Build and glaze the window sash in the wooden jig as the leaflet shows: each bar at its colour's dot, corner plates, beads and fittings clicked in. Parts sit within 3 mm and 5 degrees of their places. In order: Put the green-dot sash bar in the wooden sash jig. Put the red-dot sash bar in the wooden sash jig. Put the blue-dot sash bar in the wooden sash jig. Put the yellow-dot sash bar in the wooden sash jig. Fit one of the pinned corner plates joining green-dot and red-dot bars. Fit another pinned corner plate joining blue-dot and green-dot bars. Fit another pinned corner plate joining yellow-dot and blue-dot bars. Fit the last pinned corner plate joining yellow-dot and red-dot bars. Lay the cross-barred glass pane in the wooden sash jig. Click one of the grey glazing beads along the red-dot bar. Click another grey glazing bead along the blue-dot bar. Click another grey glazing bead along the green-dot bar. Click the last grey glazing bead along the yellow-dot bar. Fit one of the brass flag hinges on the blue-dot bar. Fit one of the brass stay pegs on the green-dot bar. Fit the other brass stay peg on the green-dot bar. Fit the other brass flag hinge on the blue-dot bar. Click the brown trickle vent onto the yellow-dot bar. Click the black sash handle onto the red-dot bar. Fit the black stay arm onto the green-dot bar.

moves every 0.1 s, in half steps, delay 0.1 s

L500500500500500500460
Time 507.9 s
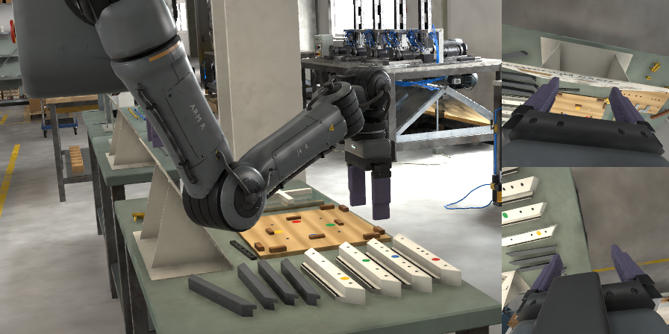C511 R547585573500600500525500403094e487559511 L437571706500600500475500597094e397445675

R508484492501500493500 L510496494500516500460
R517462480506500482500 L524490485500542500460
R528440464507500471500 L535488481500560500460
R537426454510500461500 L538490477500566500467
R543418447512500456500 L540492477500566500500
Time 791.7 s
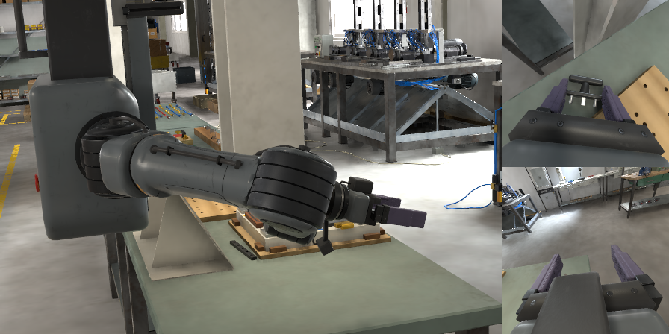C511 R566588578594526523524500403094e510552481 L426637848533577555586500448063e399551739

L500472500500500500490
L500448502500500500490
L500446502
L500458500
L498478498
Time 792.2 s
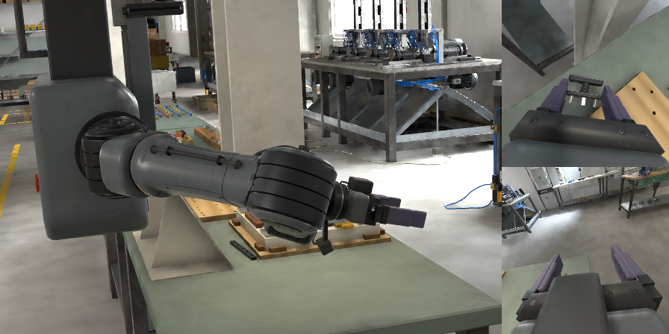C511 R566588578594526523524500403094e510552481 L426628848533577555586500448063e399543739

hold
hold
L502498502
hold
hold
hold
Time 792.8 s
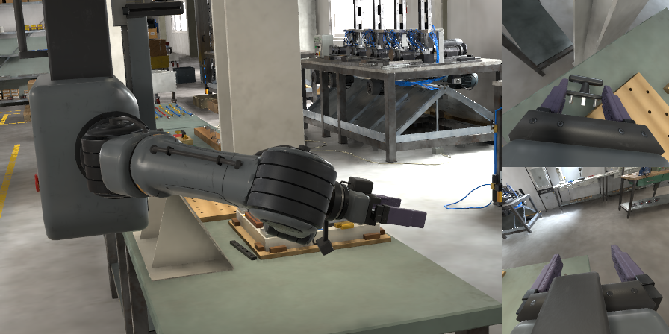C511 R566588578594526523524500403094e510552481 L426626848533577555586500448063e399541739

L494500501 B500500499
L486500501500498500500 B500500496
L473498501500496500500 B500500493
L460498499500494500500 B500500489
L447500499500494500500 B500500486
L439500500500494500500 B500499483
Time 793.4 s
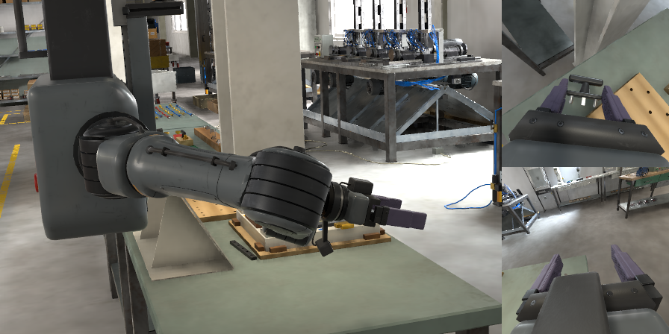C511 R566588575594526521522500402094e508552479 L426626848533577555586500449063e401540739

L433500500500492500500 B500499481
L429500500500492500500 B500500479
L427500501500492500500 B500500479
L428500501500492500500 B500500479
L432500500500492500500 B500499480
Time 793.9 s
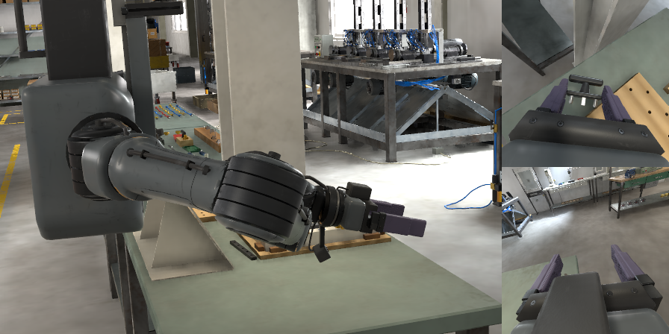C511 R564588564596526514515500401094e499552473 L426626848533577555586500449063e408541739

L438502500500492500500 B500499482
L446500501502494500500 B500500485
L456498502502496500500 B500500487
L468496503500496500500 B500500490
L482500500 B500500495
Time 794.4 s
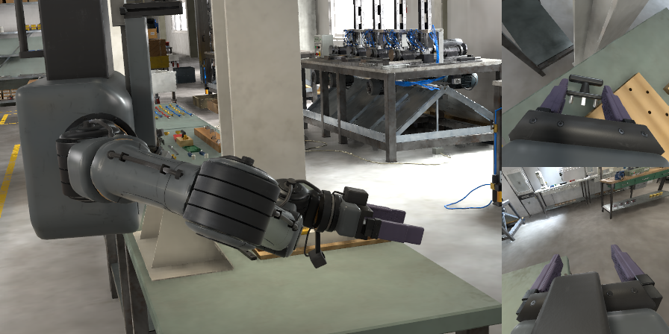C511 R562588554596526508508500400094e490552467 L427626848533577555586500448063e415543740

hold
hold
hold
L500500500
hold
hold
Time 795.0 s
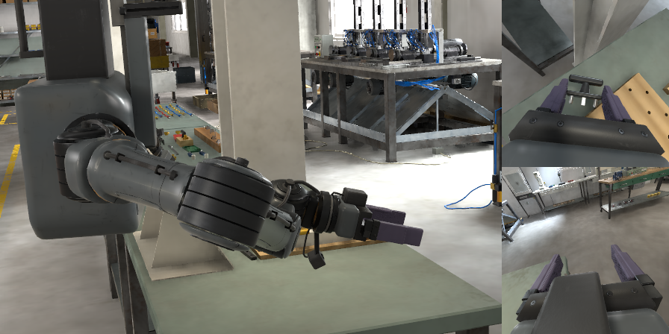C511 R562588553596526507507500400094e490552467 L427626848533577555586500449063e415544740

L500496488494486500500
L504492472488474500500
L512488466486470502500
L517492454482460502500
L519494440480446502500
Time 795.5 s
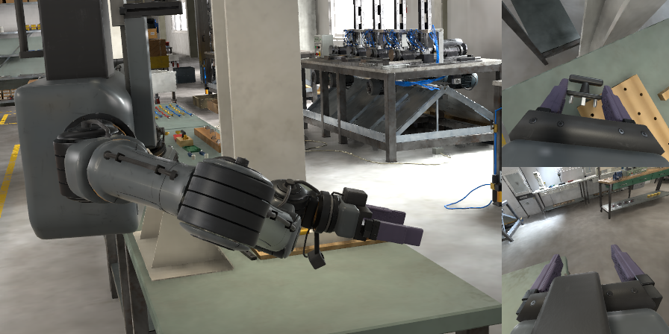C511 R562588553596526507507500400094e490552467 L428624841519582553596496471063e417527737

L523496432480436502500
L523498430484434504500
L521498430488434506500
L519500430490432508500
L519502430494432508500
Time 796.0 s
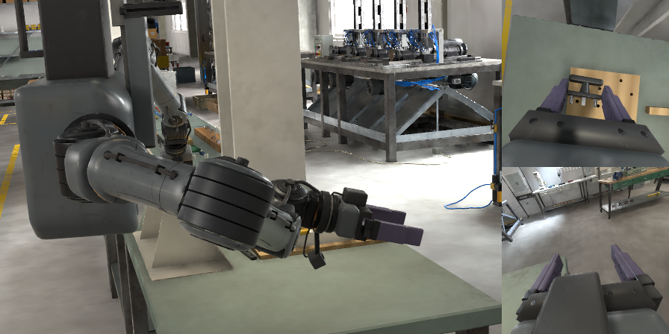C511 R562588553596526507507500400094e490552467 L434624823489589545597499526063e423516734

L521502430500432510500
L521504430504432512500
L521506430506432514500
L519508432510434514500
L517510436512438514500
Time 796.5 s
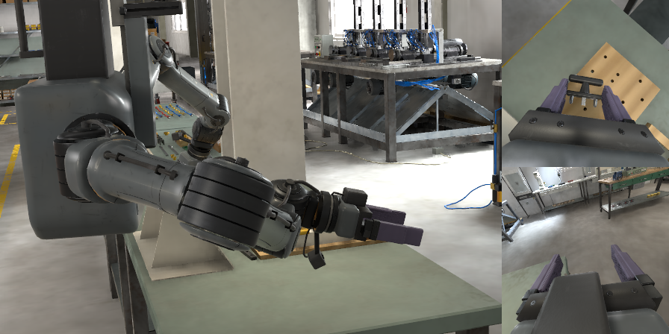C511 R562588553596526507507500400094e490552467 L441624802454584528558505581063e435523736

L515516442512446514500
L511526452512456514500e562544501
L508534466510470510500e562530495
L504534484e540520497
L500526496e522510498
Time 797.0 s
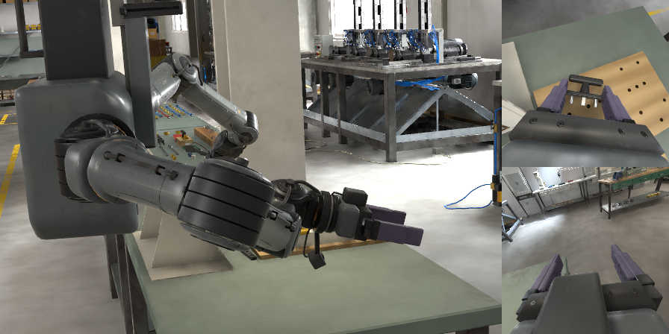C511 R562588553596526507507500400094e490552467 L444631791438577517527501596063e447532736

L498516502500500500500e514502496
L502508502
hold
hold
L500500500500500500500
hold
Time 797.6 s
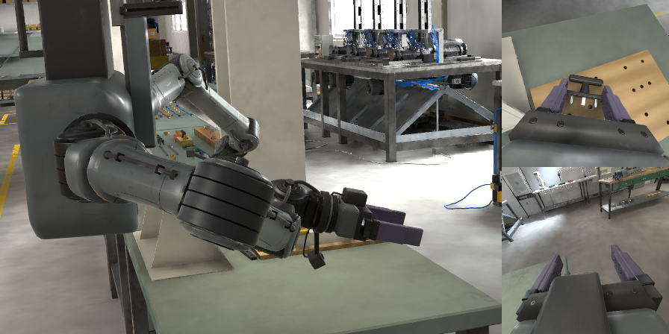C511 R562589554596526507507500400094e490552467 L443633791437576517526500596063e451533736

hold
hold
L500500500500500500514
hold
hold
hold
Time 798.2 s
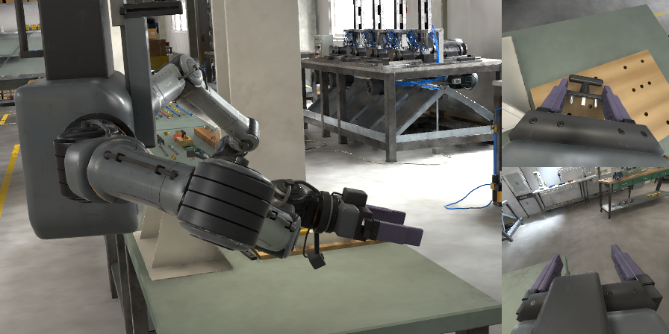C511 R562588553596526507507500400094e490552467 L444633791437576517526500596064e451533736

hold
hold
hold
L500486500498502498500e500484498
L500464500498502498505e504460490
L502462502496500488500e486446490
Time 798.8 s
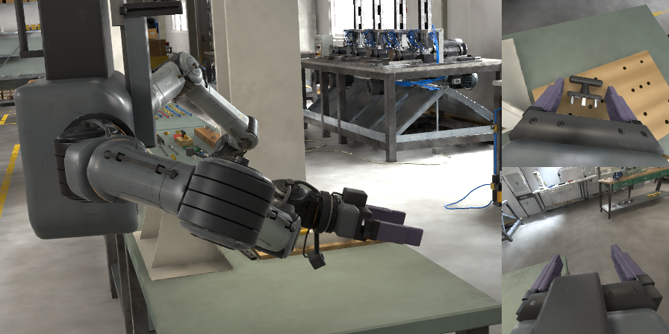C511 R562588553596526507507500400094e490552467 L443630791438577517527501596077e451529735

L500480502492498472500e454444495
L494494502490498464500e430450499
L494500500489500460500
L498502500489500458500
L500502500489500458500
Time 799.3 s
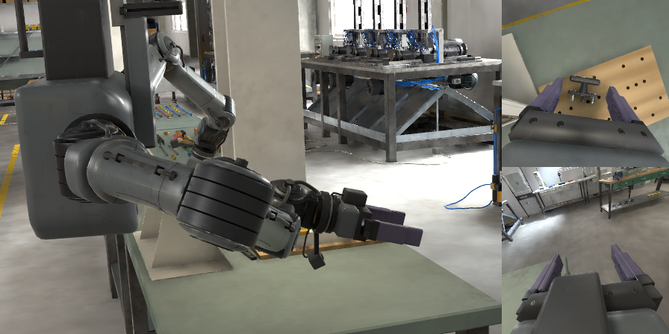C511 R562589553596526507508500400094e490552467 L443627792466594509527501596082e433517734

L500500500487500452500
L500500500485500446500
L498500500485500442500
L498496500483500440500
L498494500483500438500
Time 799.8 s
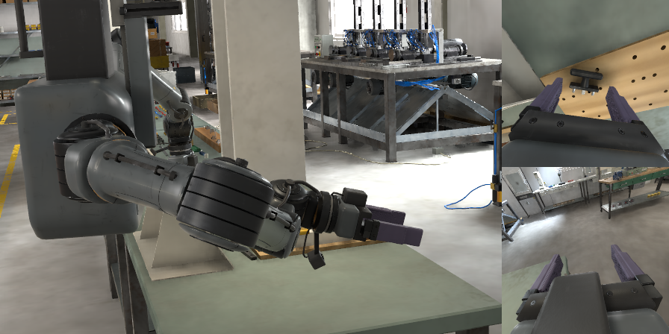C511 R562589553596526507508500400094e490552467 L443627791516599494527501596082e408516732

L498492502485498438500
L498492502485498440500
L498492502485500444500
L496492502485500446500
L496492502487498448500
